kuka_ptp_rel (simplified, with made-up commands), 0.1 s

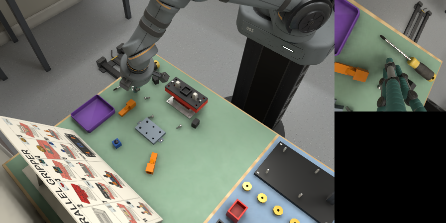R joints -42 80 59 92 -58 34 13, 465 -263 29, -11 -38 -92, -26 -88 40, 15. Torso joints 749. Base. Camera 840 297 809, -40 -42 -82, -69 72 -3

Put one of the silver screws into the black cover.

PTP_REL {A1 0.07, A2 0.00, A3 0.49, A4 -0.30, A5 -0.19, A6 -0.17, A7 0.26}
